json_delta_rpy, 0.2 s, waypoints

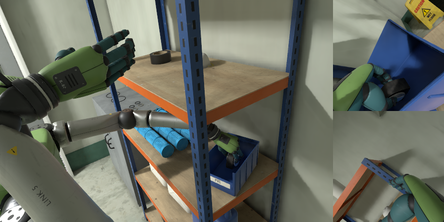R 322 -218 660, 43 89 14, 88 -45 12, 96, tips 15 -12 123, 21 106 124, 4 106 125, -13 107 122, -28 104 102. L 769 -44 67, 38 16 -91, -43 90 -2, 26, tips 16 -24 124, 24 -65 126, 6 -65 126, -10 -43 56, -22 -41 51. Camera 286 -677 717, 28 85 -44, 91 -38 -14

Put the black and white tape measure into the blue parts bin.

{"right": {"position": {"x": -0.2, "y": 0.0, "z": 0.0}}, "left": {"position": {"x": -0.1, "y": 0.2, "z": -6.0}, "rotation": {"roll": 0.9, "pitch": 0.3, "yaw": 0.5}, "grip": 0.12, "thumb": {"thumb_x": 2.8, "thumb_y": -33.8, "thumb_z": -12.1}, "index": {"index_x": -2.7, "index_y": 17.8, "index_z": -6.0}, "middle": {"middle_x": -1.4, "middle_y": 16.8, "middle_z": -7.3}, "ring": {"ring_x": 0.7, "ring_y": 0.5, "ring_z": 0.5}, "little": {"little_x": 0.7, "little_y": 0.8, "little_z": 0.7}}}
